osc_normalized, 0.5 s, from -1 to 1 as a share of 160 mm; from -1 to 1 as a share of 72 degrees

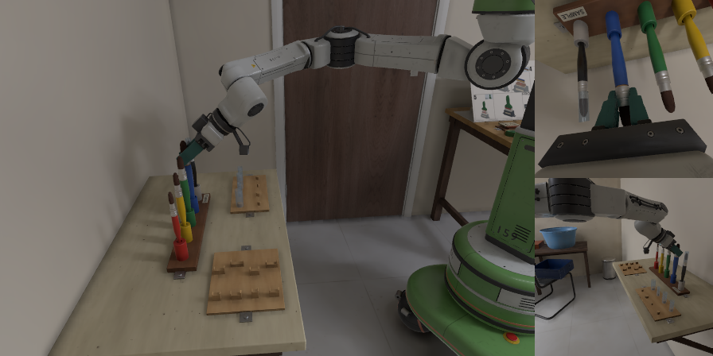R 989 -338 181, 70 -34 -63, 44 90 0, 22. Camera 1158 489 526, -39 -80 -46, -89 46 -4

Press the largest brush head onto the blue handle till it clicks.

[-0.003, 0.003, 0.019, 0.000, -0.006, 0.000, 0.26]
